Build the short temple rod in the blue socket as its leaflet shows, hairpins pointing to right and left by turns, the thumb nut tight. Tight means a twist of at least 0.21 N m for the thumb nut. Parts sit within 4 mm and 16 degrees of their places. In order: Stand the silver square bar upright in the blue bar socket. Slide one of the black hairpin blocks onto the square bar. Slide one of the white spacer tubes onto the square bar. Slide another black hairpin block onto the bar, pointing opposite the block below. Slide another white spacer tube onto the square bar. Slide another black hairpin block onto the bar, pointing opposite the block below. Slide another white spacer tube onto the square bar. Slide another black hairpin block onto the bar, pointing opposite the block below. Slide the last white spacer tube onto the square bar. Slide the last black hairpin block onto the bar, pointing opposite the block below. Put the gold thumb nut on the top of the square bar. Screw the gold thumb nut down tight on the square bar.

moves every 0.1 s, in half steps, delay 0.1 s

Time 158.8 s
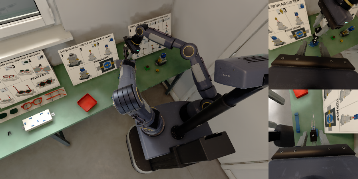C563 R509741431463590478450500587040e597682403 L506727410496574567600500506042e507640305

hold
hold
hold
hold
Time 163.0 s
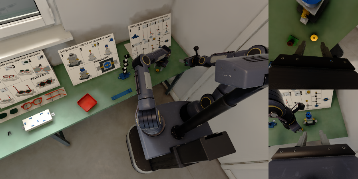C563 R618749440470575559589500546041e661641368 L581796447500600500587500450050e531708395

R494498498
hold
hold
hold
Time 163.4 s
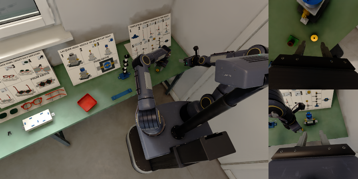C563 R617749440469575559589500546041e660641368 L581796447500600500587500450050e531708395

L504514501
L509530506501502498500
L509540506
L505534504
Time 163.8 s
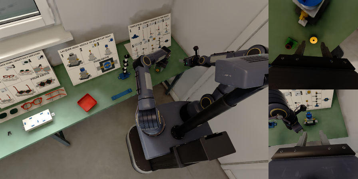C563 R617749440469575559589500546041e660641368 L583801449501600500586499450050e533712395

L502530501502500501500
L501524498
L499512497
L499504497
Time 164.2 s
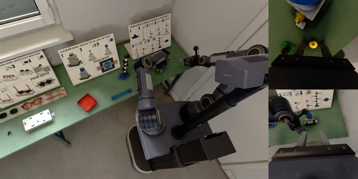C563 R617749440469575559589500546041e660641368 L583807449500600500586500450050e535716396

hold
L499498497500500500460
L499498497500500500460
L499498497500500500460
L501498498500500500460
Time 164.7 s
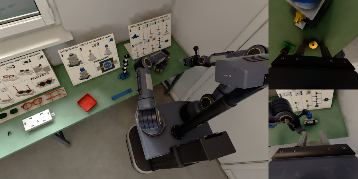C563 R617749440469575559589500546041e660641368 L583807449500600500586500450033e535716396

L501498498500500500467
hold
hold
hold
L497474497
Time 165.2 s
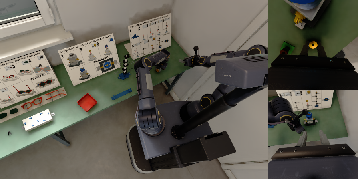C563 R617749440469575559589500546041e660641368 L583807449500600500586500450026e535716396

L494450493500498500500
L489426491500492500500
L483416489500484500500
L474414490500472500500
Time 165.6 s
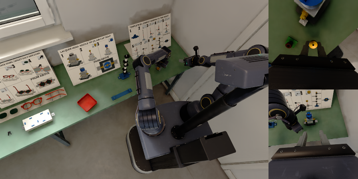C563 R617749440469575559589500546041e661641368 L581794447500600501589500455026e530707395

L470422490500464500500
L465426490498462499500
L465426490500460500500
L468426489500460500500
